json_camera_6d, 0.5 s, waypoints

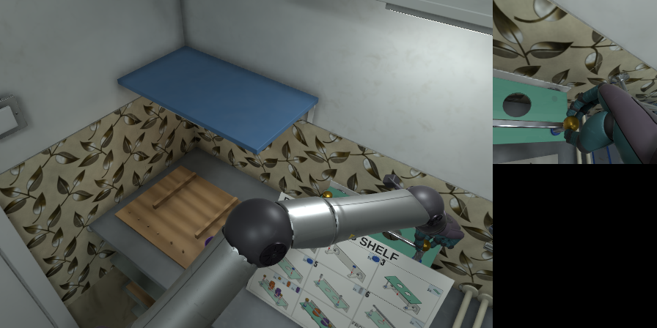R 422 187 906, -1 73 68, 90 -29 32, 18, tips 14 29 124, 24 62 126, 6 63 126, -10 43 56, -22 42 51. Base. Camera 1834, 0 -74 -68
{"arm": {"position": [0.422, 0.187, 0.906], "rotation": [-0.436, -0.615, 0.657, 0.900, -0.293, 0.323], "gripper": 0.018, "thumb": [0.014, 0.029, 0.124], "index": [0.024, 0.062, 0.126], "middle": [0.006, 0.063, 0.126], "ring": [-0.010, 0.043, 0.056], "little": [-0.022, 0.042, 0.051]}, "base": [0.000, 0.000, 0.000]}

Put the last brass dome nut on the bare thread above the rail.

{"arm": {"position": [0.422, 0.187, 0.907], "rotation": [-0.417, -0.619, 0.666, 0.909, -0.282, 0.306], "gripper": 0.023, "thumb": [0.015, 0.026, 0.125], "index": [0.024, 0.065, 0.126], "middle": [0.006, 0.066, 0.125], "ring": [-0.010, 0.043, 0.055], "little": [-0.021, 0.042, 0.052]}, "base": [0.000, 0.000, 0.000]}
